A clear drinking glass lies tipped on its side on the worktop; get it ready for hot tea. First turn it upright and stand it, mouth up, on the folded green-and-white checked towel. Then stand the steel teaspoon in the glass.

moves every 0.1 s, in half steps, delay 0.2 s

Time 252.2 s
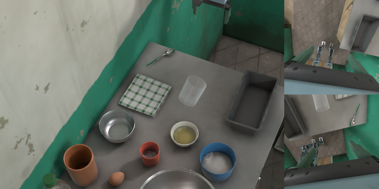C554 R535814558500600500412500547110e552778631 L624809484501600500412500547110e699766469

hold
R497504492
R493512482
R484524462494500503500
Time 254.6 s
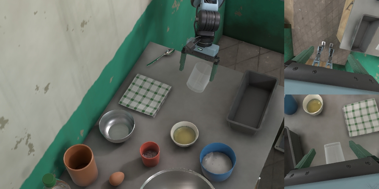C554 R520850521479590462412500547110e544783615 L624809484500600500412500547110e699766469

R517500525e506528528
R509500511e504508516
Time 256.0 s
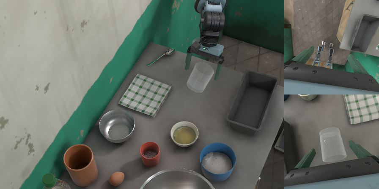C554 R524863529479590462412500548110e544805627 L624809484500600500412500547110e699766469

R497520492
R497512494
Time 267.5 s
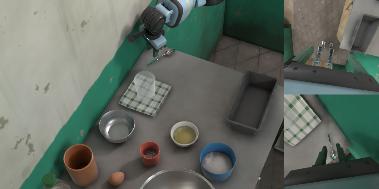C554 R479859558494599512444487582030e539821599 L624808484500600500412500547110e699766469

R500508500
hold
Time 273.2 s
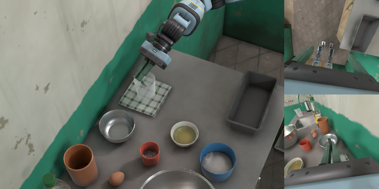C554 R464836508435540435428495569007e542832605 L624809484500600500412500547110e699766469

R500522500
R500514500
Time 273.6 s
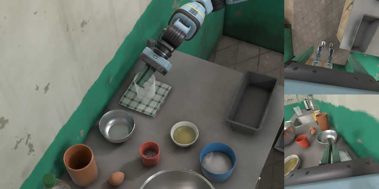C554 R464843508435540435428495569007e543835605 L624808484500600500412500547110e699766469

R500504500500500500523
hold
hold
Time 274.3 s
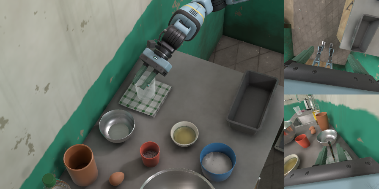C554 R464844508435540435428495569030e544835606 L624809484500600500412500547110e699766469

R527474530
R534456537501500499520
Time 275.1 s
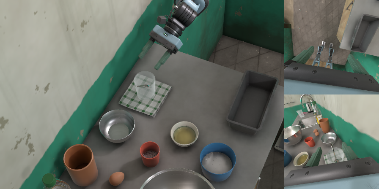C554 R476824519435540435428496569073e544816624 L624809484500600500412500547110e699766469

hold
R499496501
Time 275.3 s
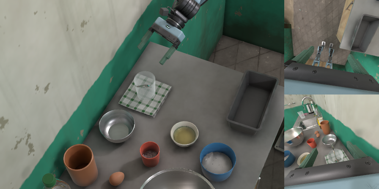C554 R478818521435540435428495569102e544807626 L624808484500600500412500547110e699766469

hold
hold
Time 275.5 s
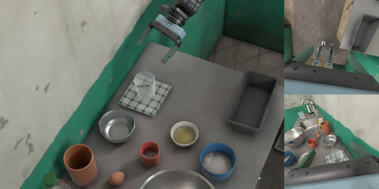C554 R478816521435540435428496569110e544804627 L624808484500600500412500547110e699766469

hold
hold
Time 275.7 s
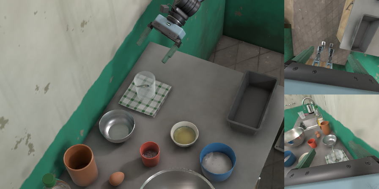C554 R478816521435540435428496569110e544803627 L624809484501600500412500547110e699766469

hold
hold
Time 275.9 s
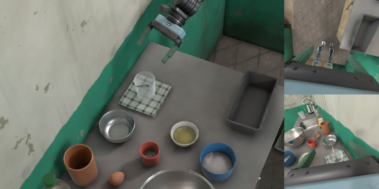C554 R478816521435540435428496569110e544803627 L624809484500600500412500547110e699766469

hold
hold
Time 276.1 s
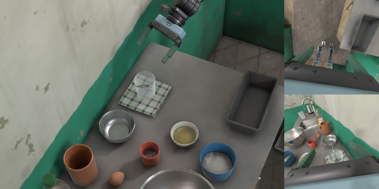C554 R478816521435540435428496569110e544803627 L624809484500600500412500547110e699766469

hold
hold
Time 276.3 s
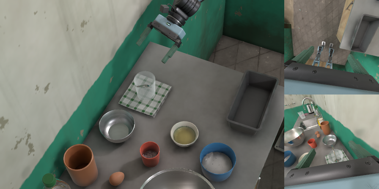C554 R478816521435540435428496569110e544803627 L624809484500600500412500547110e699766469

hold
hold
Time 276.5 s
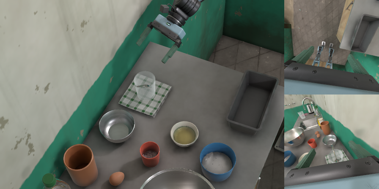C554 R478816521435540435428496569110e544803627 L624809484500600500412500547110e699766469

done
